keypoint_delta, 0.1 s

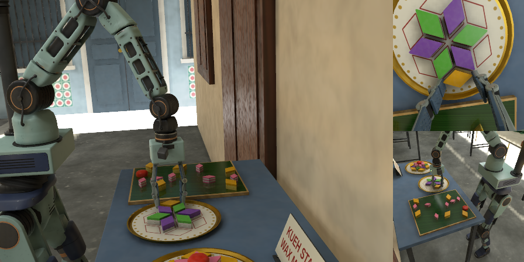R -105 487 1165, -1 100 -1, -98 -1 -21, 61. Base. Camera 524, -1 24 97, 100 5 0

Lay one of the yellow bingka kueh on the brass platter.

R500503500512501502488501497 B500500500
